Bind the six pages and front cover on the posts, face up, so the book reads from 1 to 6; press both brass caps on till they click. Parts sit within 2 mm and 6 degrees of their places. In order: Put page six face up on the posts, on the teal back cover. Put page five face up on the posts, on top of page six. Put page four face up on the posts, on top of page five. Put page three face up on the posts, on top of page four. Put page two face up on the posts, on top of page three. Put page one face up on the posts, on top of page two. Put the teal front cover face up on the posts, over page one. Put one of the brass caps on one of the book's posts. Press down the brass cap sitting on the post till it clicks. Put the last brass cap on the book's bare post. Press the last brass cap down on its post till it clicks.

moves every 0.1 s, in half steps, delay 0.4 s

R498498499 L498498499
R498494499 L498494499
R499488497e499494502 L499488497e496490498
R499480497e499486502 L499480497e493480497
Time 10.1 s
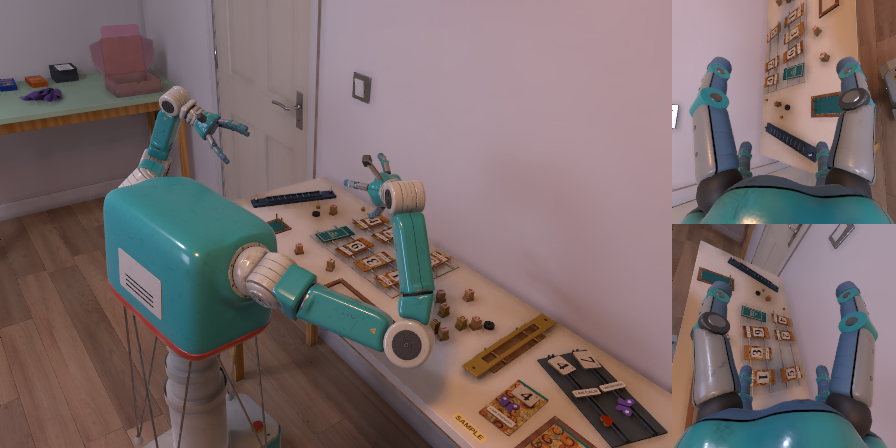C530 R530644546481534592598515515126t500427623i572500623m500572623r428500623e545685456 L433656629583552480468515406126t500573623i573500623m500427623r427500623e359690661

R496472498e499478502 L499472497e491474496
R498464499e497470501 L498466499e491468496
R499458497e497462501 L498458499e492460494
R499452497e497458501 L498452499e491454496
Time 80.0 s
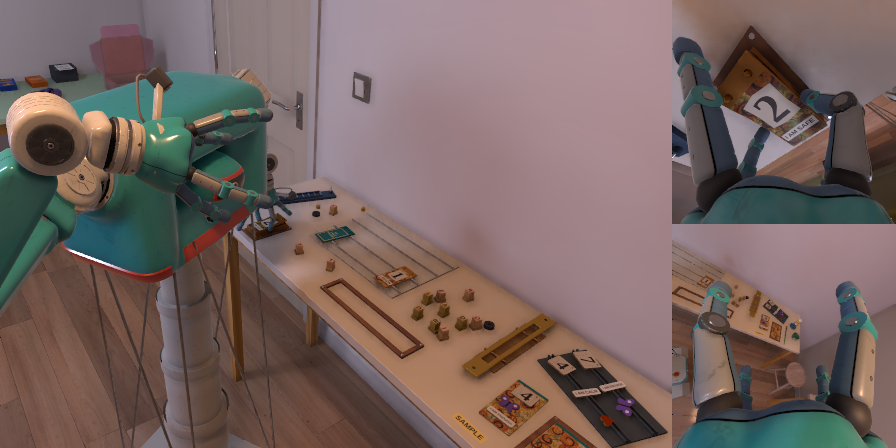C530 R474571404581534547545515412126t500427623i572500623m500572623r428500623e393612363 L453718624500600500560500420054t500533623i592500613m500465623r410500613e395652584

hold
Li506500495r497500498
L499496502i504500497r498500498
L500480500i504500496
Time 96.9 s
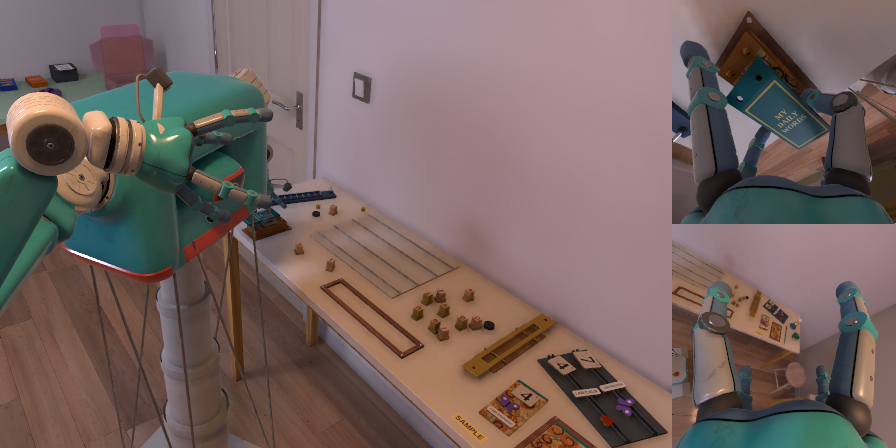C530 R474571404581534547545515412126t500427623i572500623m500572623r428500623e393612363 L450710623500600499560500420053t500533623i589500614m500467623r410500613e390648584

hold
hold
hold
L510500507
L520502514e519518511
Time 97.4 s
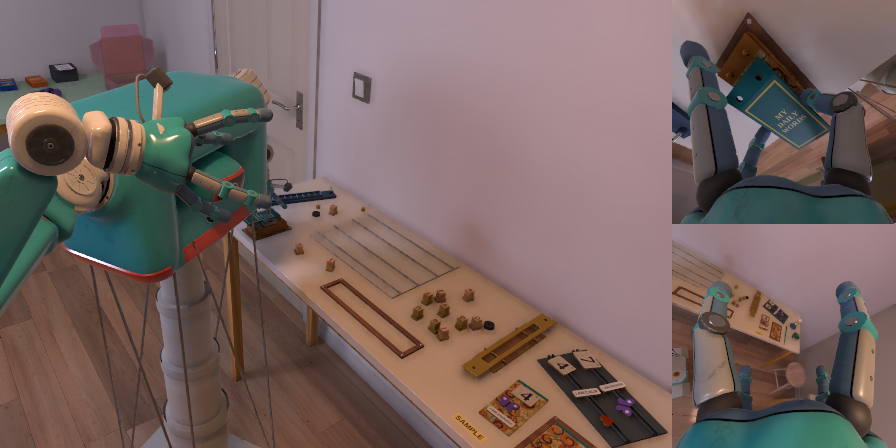C530 R474571404581534547545515412126t500427623i572500623m500572623r428500623e393612363 L450710622499600499560500420053t500533623i589500614m500467623r410500613e391648584

L521506516498500499500e523524506
L517508512e521522503
L508508506e513514500
L501508503
L500510500
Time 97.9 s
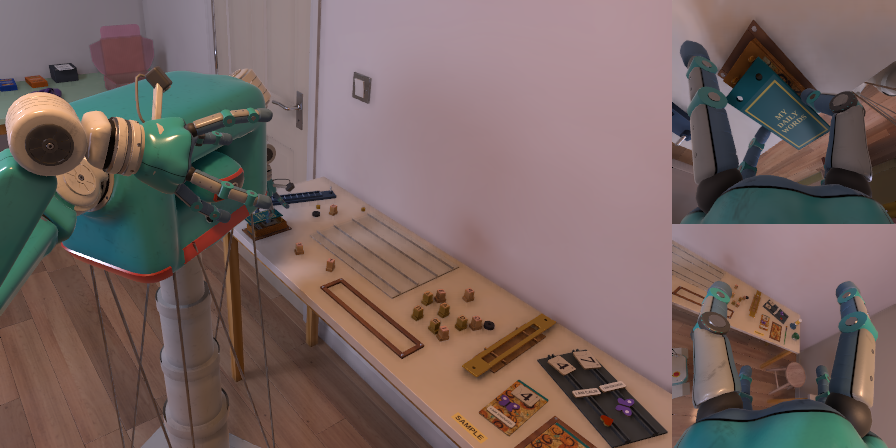C530 R474571404581534547545515412126t500427623i572500623m500572623r428500623e393612363 L452711624500600499560500420053t500533623i589500614m500467623r410500613e393650586

L500512500
L500512500
L500512500
hold
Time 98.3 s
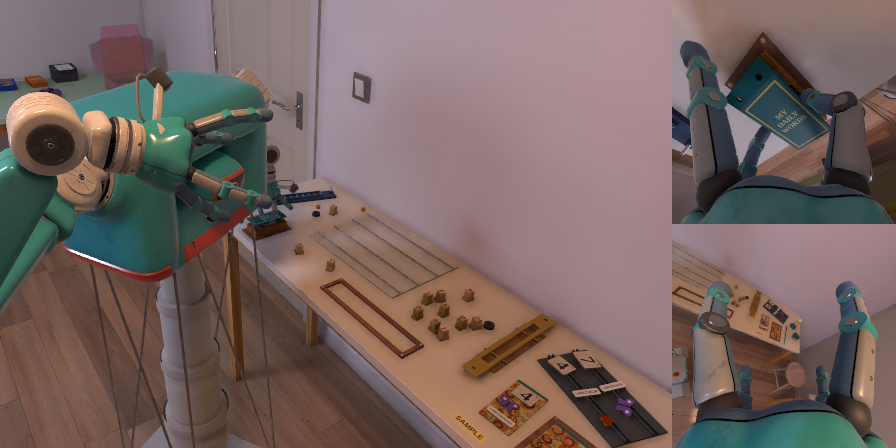C530 R474571404581534547545515412126t500427623i572500623m500572623r428500623e393612363 L455713626500600498560499420053t500533623i589500614m500467623r410500613e396653586

hold
hold
Lt500499500i502500498m500501500
Lt500499500i501500500m500501500
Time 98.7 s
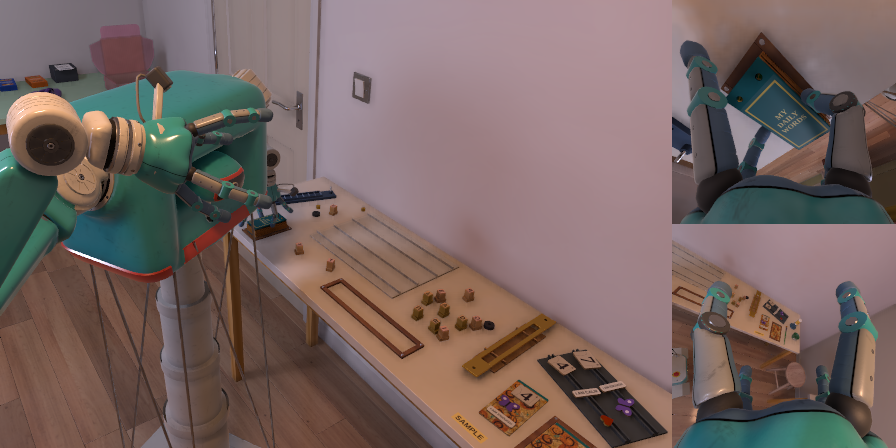C530 R474571404581534547545515412126t500427623i572500623m500572623r428500623e393612363 L455716626500600498560499420053t500533623i589500614m500467623r410500613e397654585

Lt500502500m500498500
Lt500503500i501500499m500497500
Lt500505500m500496500
Lt500506500i502500499m500494500r498500499
Li505500497r496500498
Li505500496r495500497
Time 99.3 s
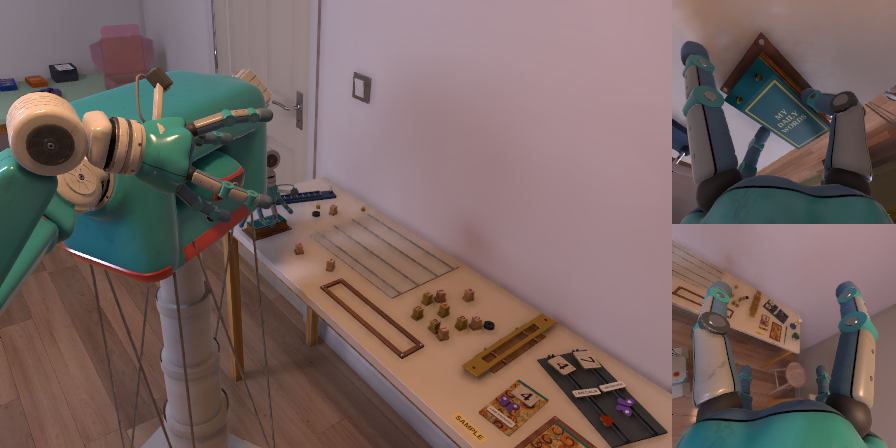C530 R474571404581534547545515412126t500427623i572500623m500572623r428500623e393612363 L455716626500600498560499420054t500534624i589500615m500467623r410500613e397654585

Li504500496m500498500
Li503500497r498500498
L500490500
L500476500
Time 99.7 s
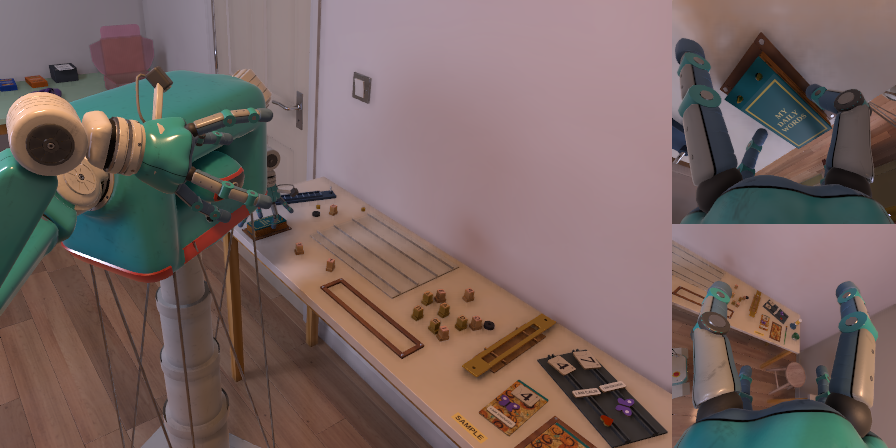C530 R474571404581534547545515412126t500427623i572500623m500572623r428500623e393612363 L455716626500600498560499420066t500540624i592500612m500461623r407500611e397654585

L506462507r497500498
L516454518
L524458524
L525472522r499500499
L517484516
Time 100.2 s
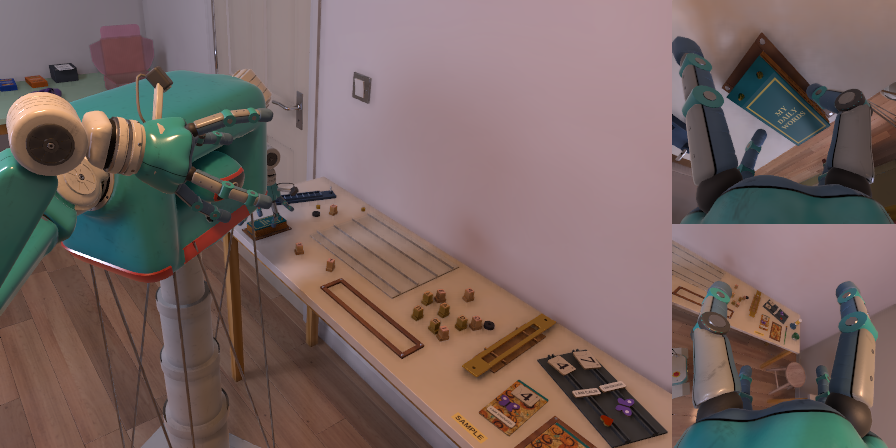C530 R474571404581534547545515412126t500427623i572500623m500572623r428500623e393612363 L455715625500600498560499420067t500541624i593500612m500460623r406500610e396653586

L507492508
hold
hold
Li502500498
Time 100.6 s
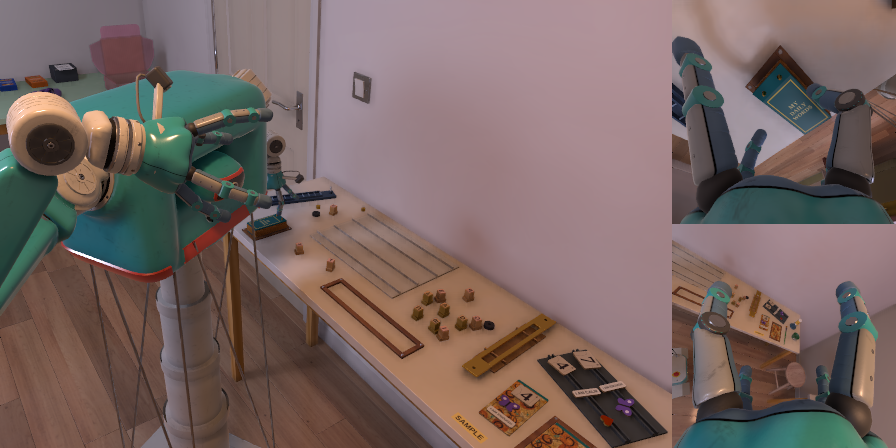C530 R474571404581534547545515412126t500427623i572500623m500572623r428500623e393612363 L459706630500600498560499420067t500541624i593500612m500460623r403500608e398653593

Lt500505501i499500501m500495501r503500503
Lt500515502i492500505m500484502r511500508
Lt500525501i485500509m500474501r519500512
Lt500524499i483500509m500472499r521500512
Lt500519497i487500506r515500508
hold
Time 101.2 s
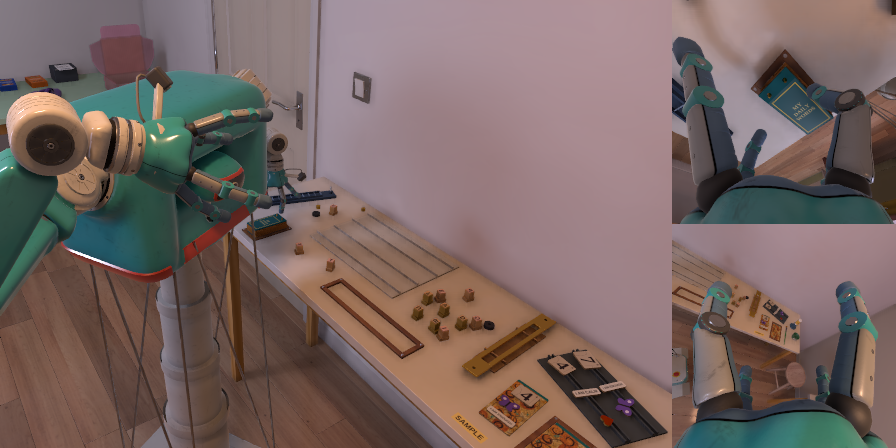C530 R474571404581534547545515412126t500427623i572500623m500572623r428500623e393612363 L460706631500600498560499420067t500541624i592500612m500460623r404500608e399653594

Lt500505499
Li499500501
hold
L506498507500504500500t500489500i490500500m500508499r509500500
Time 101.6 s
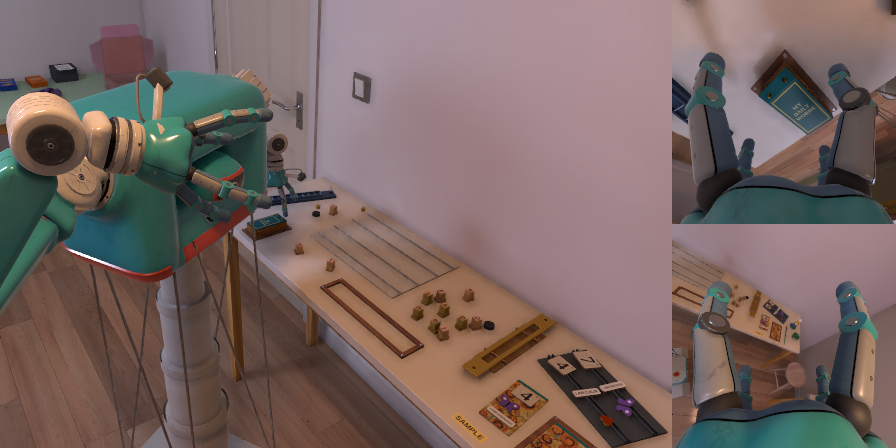C530 R474571404581534547545515412126t500427623i572500623m500572623r428500623e393612363 L460706631500600498560499420124t500568624i576500622m500431624r424500621e399653594

L518500519501510498500t500488500i487500500m500512500r513500500
L535504534501522498500t500489500r512500500
L552504550503534499500t500492500i489500500m500511500r511500500
L563502564503540499500t500494500i488500500m500511500r512500500
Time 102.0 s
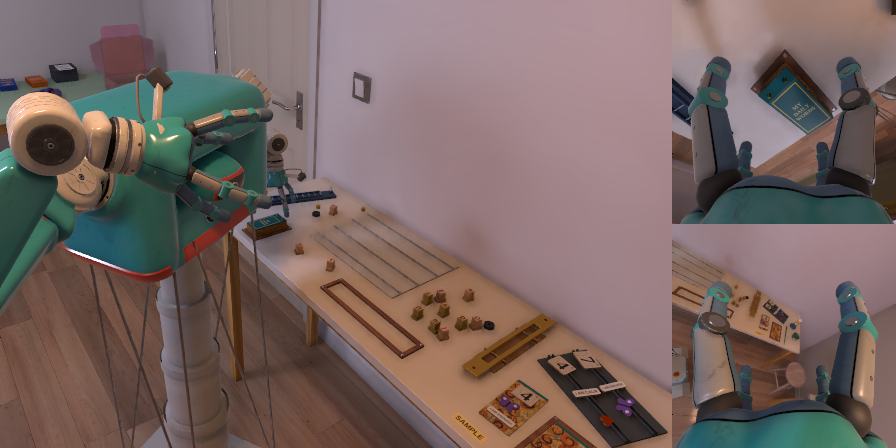C530 R474571404581534547545515412126t500427623i572500623m500572623r428500623e393612363 L460706631500600498560499420126t500573623i573500623m500428623r427500623e399653594

L569500569503544499500t500495500i488500500m500511500r512500500
L571502570501546498500t500495500i489500500m500511500r511500500
L571506570501546498500t500494500i488500500m500511500r512500500
L570512567501544498500t500493500i488500500m500511500r512500500
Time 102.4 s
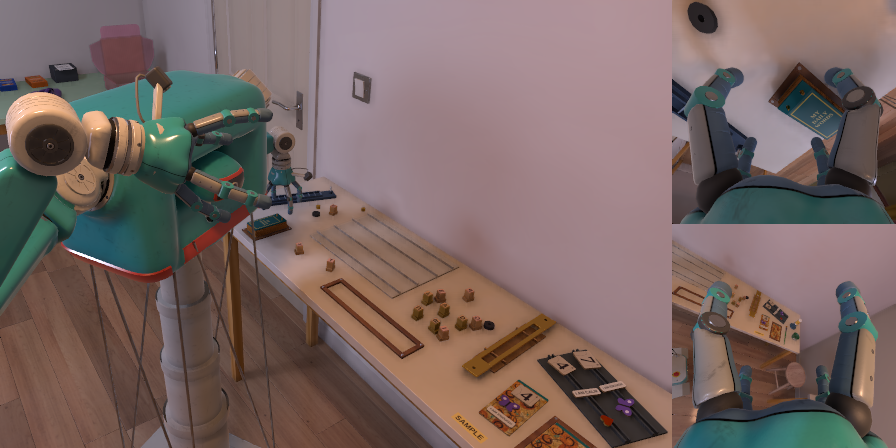C530 R474571404581534547545515412126t500427623i572500623m500572623r428500623e393612363 L467707638500600499546499411107t500560624i560500623m500440624r440500623e405653603

L562518561500540500500t500492500i488500500m500511500r512500500
L550520549502532501500t500491500i488500500m500512500r512500500
L533516533503522499500t500491500i488500500m500513500r512500500
L518510519501514498500t500489500i488500500m500513500r512500500
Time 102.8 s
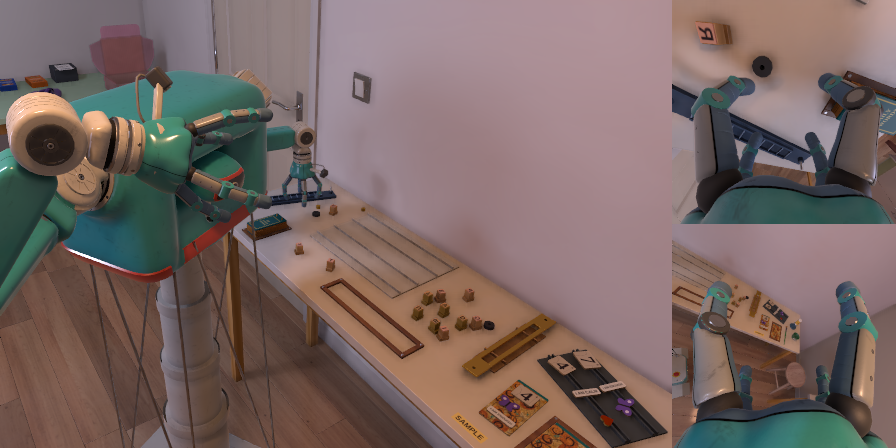C530 R474571404581534547545515412126t500427623i572500623m500572623r428500623e393612363 L480708652500600500518500402089t500554624i548500623m500451624r452500623e419651620

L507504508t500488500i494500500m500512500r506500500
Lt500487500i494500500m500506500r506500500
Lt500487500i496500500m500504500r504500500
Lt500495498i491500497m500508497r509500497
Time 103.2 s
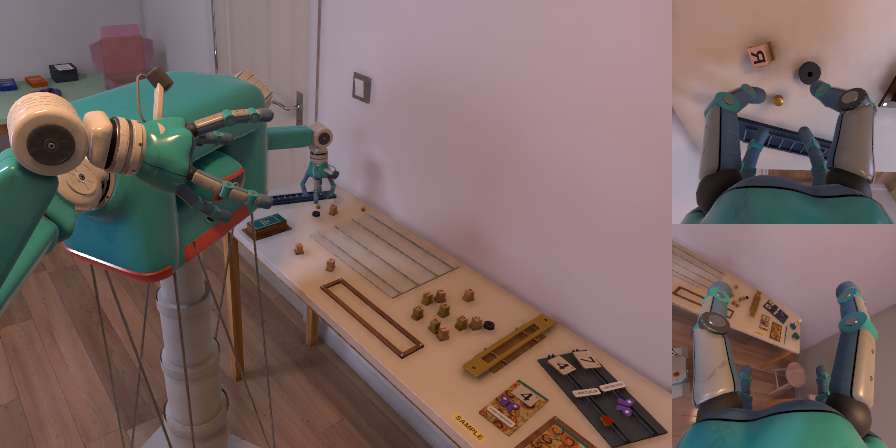C530 R474571404581534547545515412126t500427623i572500623m500572623r428500623e393612363 L493712664500600500490500401067t500544624i534500623m500464624r466500623e433649628

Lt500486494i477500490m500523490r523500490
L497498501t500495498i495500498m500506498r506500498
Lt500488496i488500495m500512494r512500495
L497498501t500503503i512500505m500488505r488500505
